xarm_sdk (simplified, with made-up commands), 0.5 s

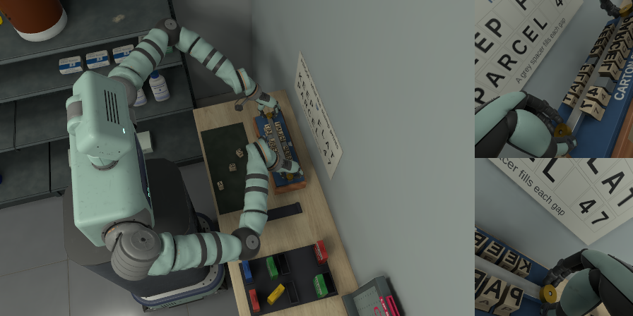R 541 -1 87, 6 -2 -100, 93 -36 7, 21, tips 5 20 104, 21 50 105, 7 58 106. L 542 261 87, 6 -2 -100, -93 36 -6, 21, tips 22 -21 104, 20 -57 106, 4 -52 104. Base. Camera 277 -512 1321, 7 45 -89, 97 -24 -4
right.set_servo_cartesian([540.9, -0.7, 87.2, 176.2, -0.2, 68.9])
right.set_gripper_position(220)
right.move_thumb(5.4, 20.3, 103.5)
right.move_index(20.9, 49.5, 104.5)
right.move_middle(7.3, 57.9, 105.6)
left.set_servo_cartesian([542.3, 261.4, 87.5, -176.3, 0.0, -111.4])
left.set_gripper_position(218)
left.move_thumb(21.6, -21.1, 104.2)
left.move_index(20.1, -56.5, 105.8)
left.move_middle(3.5, -52.2, 104.1)
base.move(0.0, 0.0, 0.0)

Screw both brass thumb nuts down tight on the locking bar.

right.set_servo_cartesian([541.4, -5.7, 88.1, 175.9, -0.2, 113.6])
right.set_gripper_position(366)
right.move_thumb(12.1, 16.1, 104.4)
right.move_index(20.0, 63.7, 105.2)
right.move_middle(5.7, 62.4, 105.1)
left.set_servo_cartesian([542.9, 259.0, 88.9, -176.0, 0.2, -67.0])
left.set_gripper_position(359)
left.move_thumb(12.9, -16.2, 104.3)
left.move_index(20.1, -63.0, 105.3)
left.move_middle(5.4, -63.3, 105.1)
